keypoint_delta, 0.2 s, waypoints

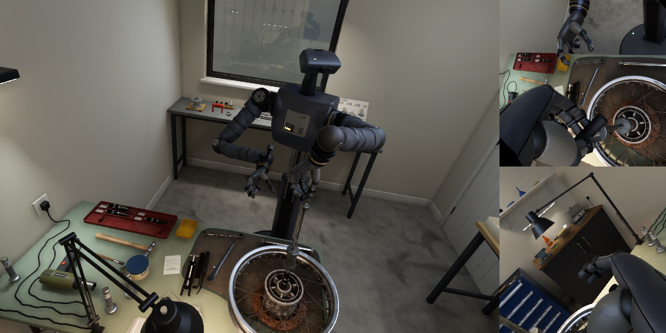R 132 715 919, 38 26 -89, -92 0 -39, 75, tips 15 2 124, 24 92 126, 6 92 125, -10 41 65, -22 39 59. L 248 542 710, 19 94 -29, 54 -34 -77, 11, tips 16 -37 123, 21 -64 125, 4 -62 125, -13 -58 121, -28 -60 109. Base. Camera 1157, 6 54 84, 99 -11 0

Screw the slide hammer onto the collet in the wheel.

R500499501496502499504502502t500500500i500500500m500500500r500500499l501500499 L499500503504498497500501504t501501500i500498500m500498500r501498500l500498500 B500500500
